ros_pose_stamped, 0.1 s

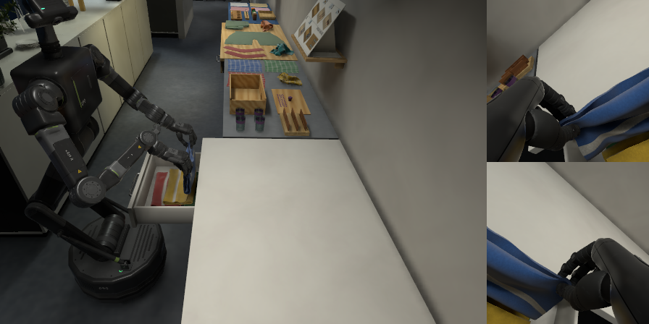R 451 -86 866, 24 1 -97, 97 2 24, 0, tips 18 41 124, 24 58 126, 3 54 125, -13 50 122, -28 52 109. L 446 110 866, 24 0 -97, -97 -2 -24, 4, tips 16 -36 125, 23 -55 127, 3 -56 126, -13 -48 122, -27 -49 109. Base. Camera 651 -1142 1731, 4 79 -61, 100 -2 4
right_pose: {position: {x: 0.4513, y: -0.0857, z: 0.8662}, orientation: {x: 0.695, y: 0.709, z: 0.086, w: 0.084}}
right_gripper: {position: 0.0004}
right_thumb: {thumb_x: 0.0179, thumb_y: 0.0407, thumb_z: 0.1238}
right_index: {index_x: 0.0242, index_y: 0.0577, index_z: 0.1258}
right_middle: {middle_x: 0.0030, middle_y: 0.0544, middle_z: 0.1249}
right_ring: {ring_x: -0.0128, ring_y: 0.0499, ring_z: 0.1217}
right_little: {little_x: -0.0276, little_y: 0.0518, little_z: 0.1094}
left_pose: {position: {x: 0.4462, y: 0.1095, z: 0.8659}, orientation: {x: -0.708, y: 0.695, z: -0.086, w: 0.086}}
left_gripper: {position: 0.0038}
left_thumb: {thumb_x: 0.0162, thumb_y: -0.0364, thumb_z: 0.1249}
left_index: {index_x: 0.0227, index_y: -0.0546, index_z: 0.1267}
left_middle: {middle_x: 0.0031, middle_y: -0.0558, middle_z: 0.1256}
left_ring: {ring_x: -0.0130, ring_y: -0.0479, ring_z: 0.1218}
left_little: {little_x: -0.0275, little_y: -0.0493, little_z: 0.1094}
base: {forward: 0.0000, left: 0.0000, turn_left: 0.000}

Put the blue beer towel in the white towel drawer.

right_pose: {position: {x: 0.4587, y: -0.0861, z: 0.8485}, orientation: {x: 0.694, y: 0.708, z: 0.092, w: 0.091}}
right_gripper: {position: 0.0000}
right_thumb: {thumb_x: 0.0197, thumb_y: 0.0727, thumb_z: 0.1068}
right_index: {index_x: 0.0201, index_y: 0.0388, index_z: 0.1175}
right_middle: {middle_x: 0.0042, middle_y: 0.0454, middle_z: 0.1203}
right_little: {little_x: -0.0275, little_y: 0.0517, little_z: 0.1094}
left_pose: {position: {x: 0.4540, y: 0.1104, z: 0.8471}, orientation: {x: -0.708, y: 0.695, z: -0.091, w: 0.088}}
left_gripper: {position: 0.0000}
left_thumb: {thumb_x: 0.0196, thumb_y: -0.0735, thumb_z: 0.1061}
left_index: {index_x: 0.0186, index_y: -0.0311, index_z: 0.1155}
left_middle: {middle_x: 0.0043, middle_y: -0.0457, middle_z: 0.1208}
left_ring: {ring_x: -0.0126, ring_y: -0.0474, ring_z: 0.1212}
left_little: {little_x: -0.0275, little_y: -0.0500, little_z: 0.1094}
base: {forward: 0.0000, left: 0.0001, turn_left: 0.000}
